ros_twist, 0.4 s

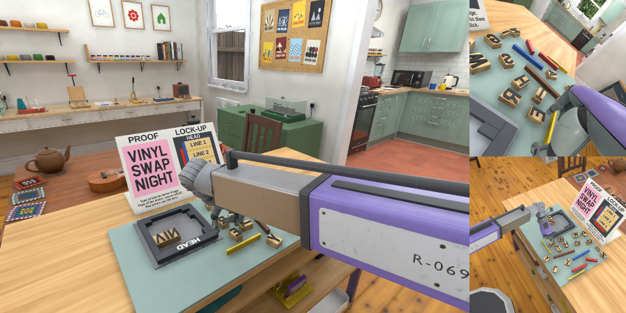R 690 144 76, 1 6 -100, 12 -99 -6, 29, tips 15 14 122, 15 81 123, 6 36 87, -8 31 78, -18 32 69. Base. Camera 144 388 550, 83 -40 -38, -43 -90 1

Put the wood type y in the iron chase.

twist: {linear: {x: -0.099, y: -0.166, z: -0.002}, angular: {x: 0.05, y: -0.02, z: -1.83}}
gripper: {position: 0.030}
thumb: {thumb_x: 0.000, thumb_y: 0.000, thumb_z: 0.000}
index: {index_x: 0.000, index_y: 0.000, index_z: 0.000}
middle: {middle_x: 0.000, middle_y: 0.000, middle_z: 0.000}
ring: {ring_x: 0.000, ring_y: 0.000, ring_z: 0.000}
little: {little_x: -0.001, little_y: 0.000, little_z: 0.002}
cmd_vel: {linear: {x: 0.000, y: 0.000}, angular: {z: 0.000}}
